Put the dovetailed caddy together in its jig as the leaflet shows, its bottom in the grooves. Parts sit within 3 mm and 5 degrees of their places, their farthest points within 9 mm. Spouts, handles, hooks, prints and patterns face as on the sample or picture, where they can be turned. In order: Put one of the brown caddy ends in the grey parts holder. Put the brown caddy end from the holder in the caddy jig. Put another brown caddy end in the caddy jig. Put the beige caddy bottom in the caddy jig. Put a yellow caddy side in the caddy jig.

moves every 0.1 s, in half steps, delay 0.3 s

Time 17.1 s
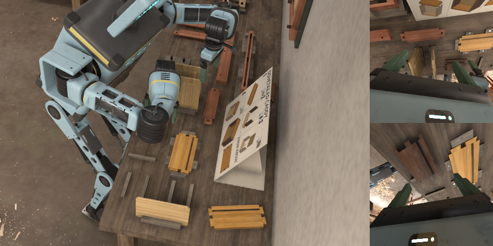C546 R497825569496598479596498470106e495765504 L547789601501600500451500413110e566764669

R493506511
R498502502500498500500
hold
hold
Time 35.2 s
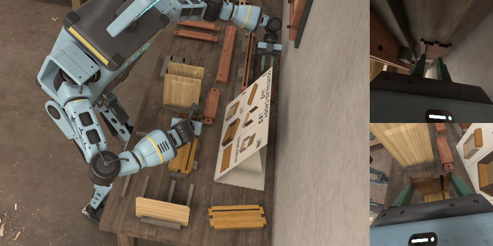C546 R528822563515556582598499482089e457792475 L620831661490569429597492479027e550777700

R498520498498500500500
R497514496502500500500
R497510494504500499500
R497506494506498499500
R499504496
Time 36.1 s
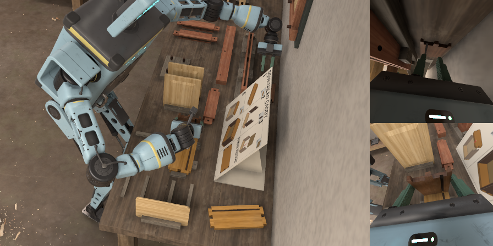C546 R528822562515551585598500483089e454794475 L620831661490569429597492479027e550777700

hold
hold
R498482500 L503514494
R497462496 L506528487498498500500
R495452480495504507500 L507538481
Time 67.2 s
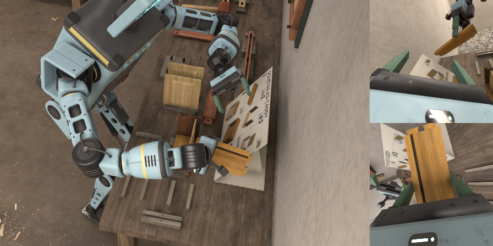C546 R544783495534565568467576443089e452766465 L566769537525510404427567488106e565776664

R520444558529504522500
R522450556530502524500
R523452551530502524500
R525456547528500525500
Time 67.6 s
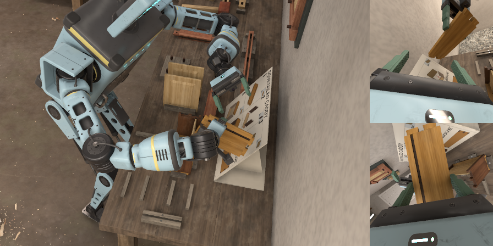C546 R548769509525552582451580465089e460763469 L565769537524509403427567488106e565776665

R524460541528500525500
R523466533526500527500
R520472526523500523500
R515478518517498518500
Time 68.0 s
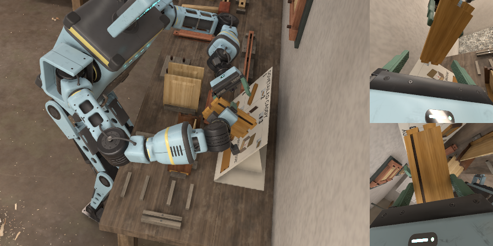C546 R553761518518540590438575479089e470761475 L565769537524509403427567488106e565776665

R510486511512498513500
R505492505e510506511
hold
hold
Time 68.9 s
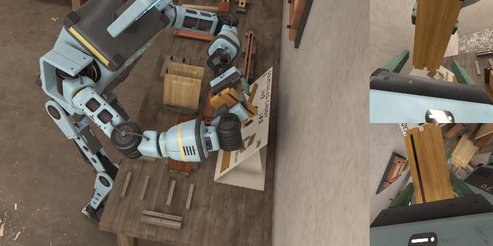C546 R556756522511529595427567488089e477761480 L565769537524509403427567488106e565776665

L517502463
L512502470500498500500
L509502477500498500500
L504502485
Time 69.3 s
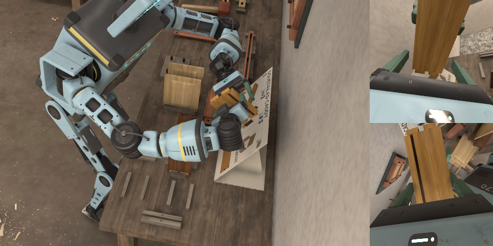C546 R556756522511529595427567488089e477761480 L569769530525509404427567487106e565777658

hold
hold
L500500500500500500460
L500500500500500500460
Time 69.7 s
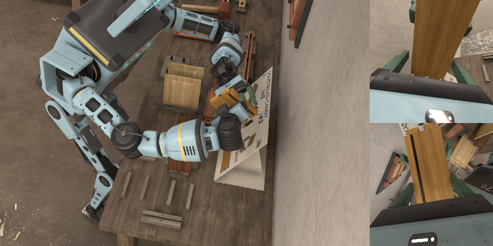C546 R556756522511529595427567488089e477761480 L570770526526509404427567486106e565778654

L500500500500500500460
L500500500500500500490
L500500500500500500490
L500500500500500500490
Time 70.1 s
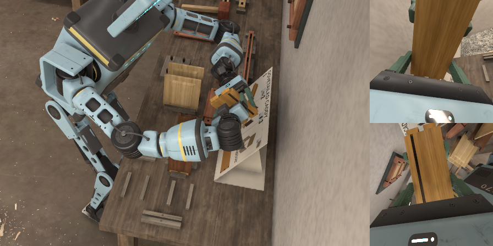C546 R556756522511529595427568488089e477761480 L570770526526509404427567486089e565778654

hold
hold
hold
hold
R500500500500500500517
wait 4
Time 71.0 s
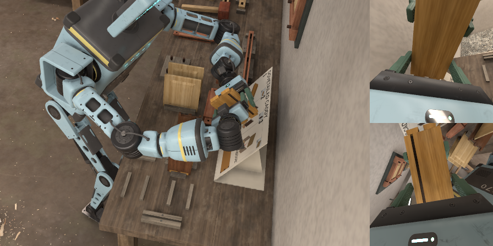C546 R556756522512529595427568488106e477761480 L570770526526509404427567486089e565778654

hold
R498496486 L494506503506500503500
R494490471 L487512506513498506500
R487480451 L477520509519498509500
R479474438 L469532510528498514500
R471468435 L465536513532498516500
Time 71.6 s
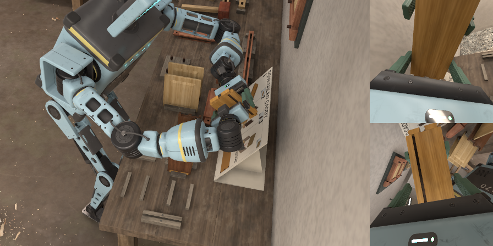C546 R556754518511529595427567488106e477761480 L568772527527516405425565490089e566775654

R468468440 L462536515534498515500
R473472453 L462536515535498517500
R484484470500500502500 L460536516535498517500e503454477
R492492487 L462536517534496515500
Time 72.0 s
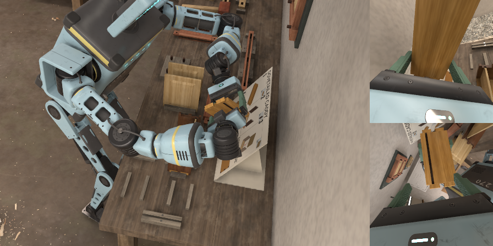C546 R550748506512529595427568488106e475756479 L562778529525537411419558501089e567767652

L462536517534496515500
L462536517534496515500
L462536517536494515500
L462534519536494513500
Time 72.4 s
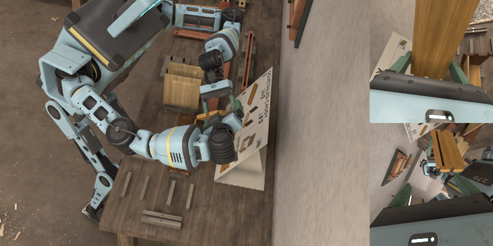C546 R548746502511529595427567488106e474754478 L553786533521561424412546513089e567759647

L460534520534494514500
L462534519534494514500
L462532519534494514500
L460532520536492513500
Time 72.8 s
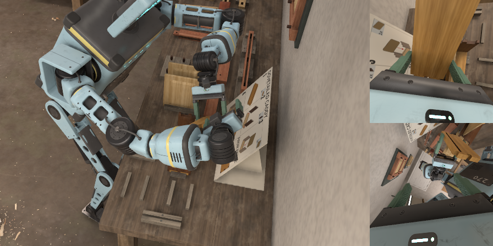C546 R548746502511529595427567488106e474754478 L545794537516581444407532519089e566754638

L460530520536492513500
L460530520536492511500e483490450
L460530520534494512500e484494456
L462528519534494510500
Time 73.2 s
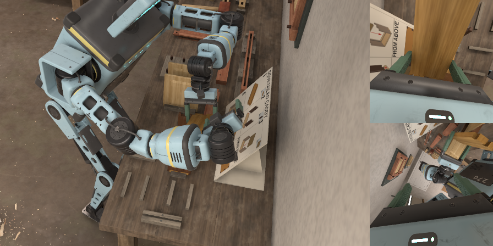C546 R548746502511529595427567488106e474754478 L536801541509594468404516521089e564753628

L466526519532494510500
L474520514523494507500
L481512511515496504500
L491504505506498503500
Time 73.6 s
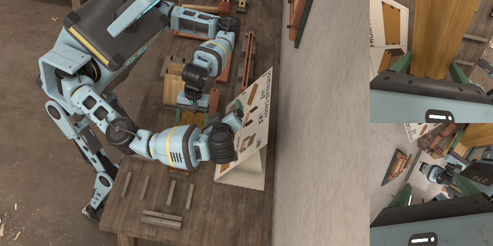C546 R548746502511529595427567488106e474754478 L527808545501600495402502518089e560752618

L496502501502500502500
L502500500
hold
hold
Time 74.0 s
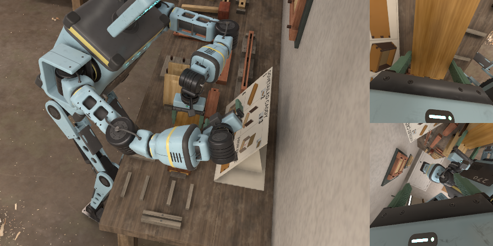C546 R548746502511529595427567488106e474754478 L525809546500600500401500517089e559753616

hold
L501504508
L502510516
L505512520
R500500500 L502510518
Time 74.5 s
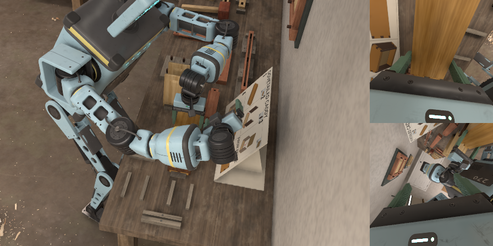C546 R548746502511529595427567488106e474754478 L526809547500600500401500517089e559754616

L501506510
hold
L500500500
hold
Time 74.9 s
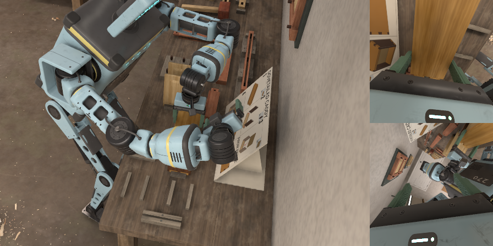C546 R548746502511529595427567488106e474754478 L526811550500600500401500517089e561755619

hold
L500504500
L500506500
L500508500
L500508500498500500512
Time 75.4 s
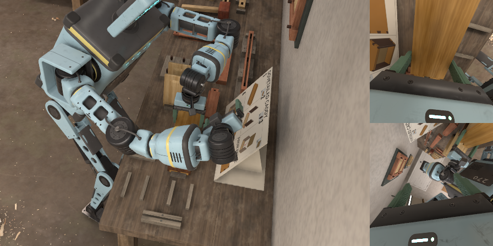C546 R548746502511529595427567488106e474754478 L526812550500600500401500517089e561755619

hold
hold
hold
L500498500
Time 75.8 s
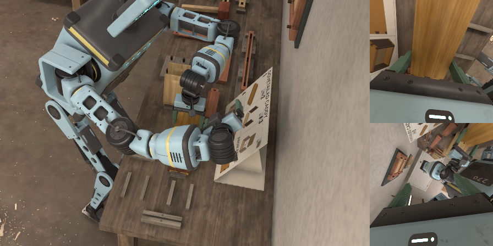C546 R548746502511529595427567488106e474754478 L526813550500600499401500517101e561756619

L500486498
L499472492
L496476474
L492488457e480490460
L492496455e478490459
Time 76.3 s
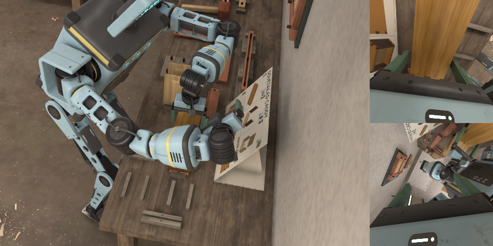C546 R548746502511529595427567488106e474754478 L526811550500600499401500517101e561755619

L493498465
L497500480
hold
hold
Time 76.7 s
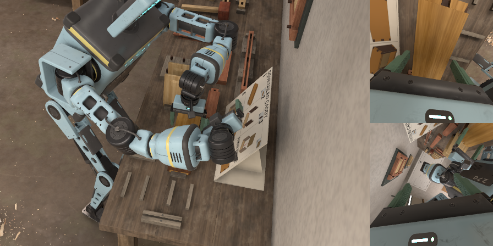C546 R548746502511529595427567488106e474754478 L525809541500600499401500517101e557753612

L500500500500500500463
hold
hold
hold
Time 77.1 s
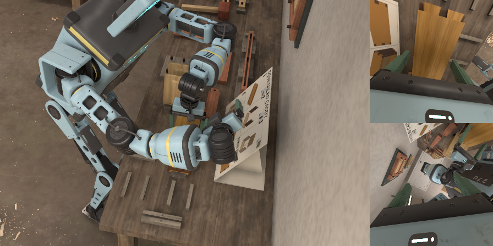C546 R548746502511529595427567488106e474754478 L525809541500600499401500517091e556753611

hold
hold
hold
hold
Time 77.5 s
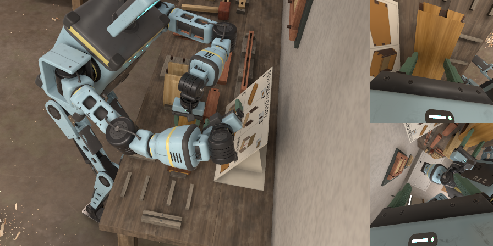C546 R548746502511529595427567488106e474754478 L525809541500600499401500517064e556753611

L500506500
L500514500
L500518500
L500520500
L500528500
L500530500
L501530504
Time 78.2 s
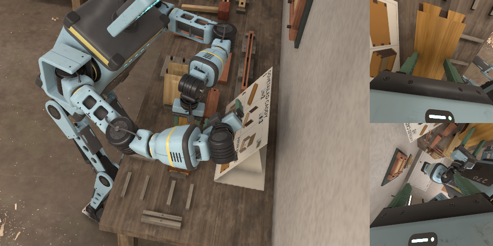C546 R548746502511529595427567488106e474754478 L525811541500600499401500517064e556754611

L500530502
L500532502
hold
hold
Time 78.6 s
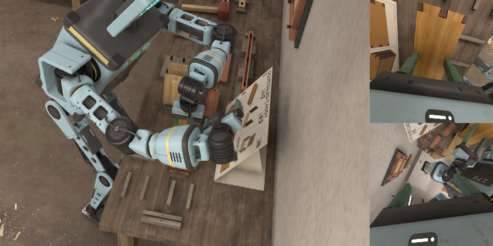C546 R548746502511529595427567488106e474754478 L525812540500600499401500517064e556756611

hold
L501518504
L501502504
L501480506
L499456508500498500540
L492440517500500500540
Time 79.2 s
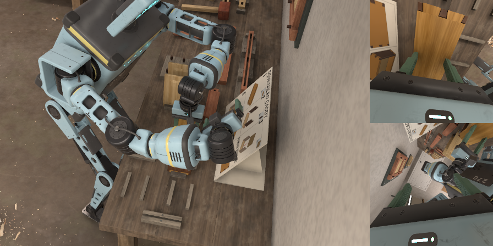C546 R548746502511529595427567488106e474754478 L525812540500600499401500517064e556756611

L488438530500500500536e507458519
L487440536
L487444538
L488456532
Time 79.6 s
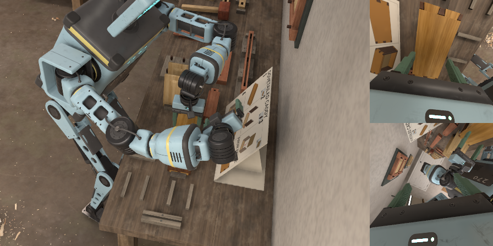C546 R548746502511529595427567488106e474754478 L523801544500600499401500517098e557749613

L493470521
hold
L498496502
hold
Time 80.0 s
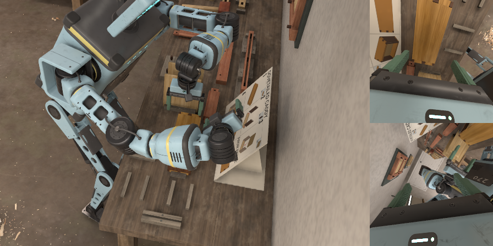C546 R548746502511529595427567488106e474754478 L521792551500600499401500516106e559744618

hold
hold
hold
hold
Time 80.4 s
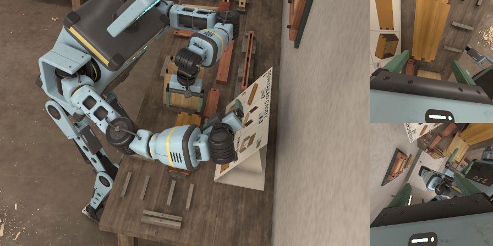C546 R548746502511529595427567488106e474754478 L521791551500600499401500517106e559744618

hold
hold
hold
hold
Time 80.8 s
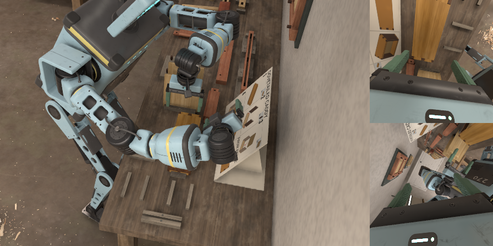C546 R548746502511529595427567488106e474754478 L521791551500600499401500517106e559744618

hold
hold
hold
hold
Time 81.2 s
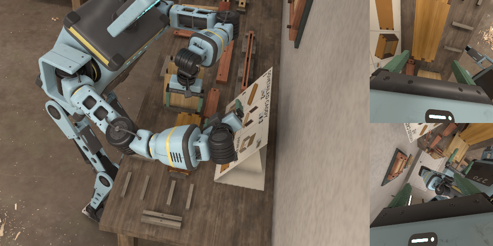C546 R548746502511529595427567488106e474754478 L521791551500600499401500517106e559744618

done
